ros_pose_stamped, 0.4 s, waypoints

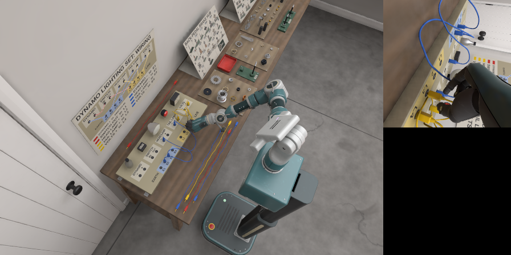R 527 -236 42, 82 -14 -56, 16 99 -2, 8, tips 15 30 125, 16 63 126, 6 43 74, -10 41 65, -21 39 59. Base. Camera 161 444 1482, 21 -41 -89, -87 -49 2
pose: {position: {x: 0.5270, y: -0.2361, z: 0.0422}, orientation: {x: 0.067, y: 0.880, z: -0.045, w: 0.468}}
gripper: {position: 0.0080}
thumb: {thumb_x: 0.0152, thumb_y: 0.0303, thumb_z: 0.1247}
index: {index_x: 0.0156, index_y: 0.0634, index_z: 0.1255}
middle: {middle_x: 0.0064, middle_y: 0.0433, middle_z: 0.0740}
ring: {ring_x: -0.0097, ring_y: 0.0408, ring_z: 0.0652}
little: {little_x: -0.0215, little_y: 0.0387, little_z: 0.0594}
base: {forward: 0.0000, left: 0.0000, turn_left: 0.000}

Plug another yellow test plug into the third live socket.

pose: {position: {x: 0.5268, y: -0.2362, z: 0.0419}, orientation: {x: 0.067, y: 0.880, z: -0.045, w: 0.469}}
gripper: {position: 0.0006}
thumb: {thumb_x: 0.0153, thumb_y: 0.0393, thumb_z: 0.1248}
index: {index_x: 0.0166, index_y: 0.0544, index_z: 0.1257}
middle: {middle_x: 0.0063, middle_y: 0.0439, middle_z: 0.0735}
ring: {ring_x: -0.0097, ring_y: 0.0398, ring_z: 0.0657}
little: {little_x: -0.0209, little_y: 0.0395, little_z: 0.0594}
base: {forward: 0.0000, left: 0.0001, turn_left: 0.000}
